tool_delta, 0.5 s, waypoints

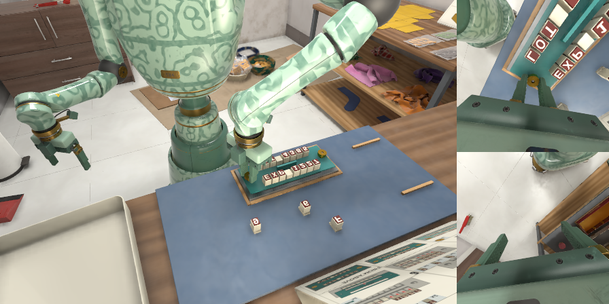R -535 583 594, 0 100 0, 98 0 -22, 110. L 26 531 473, 0 100 0, 66 0 -75, 22. Base. Camera 585, -4 69 73, 100 5 0

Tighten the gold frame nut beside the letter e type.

R500500500 L501500499500500499515 B500500500
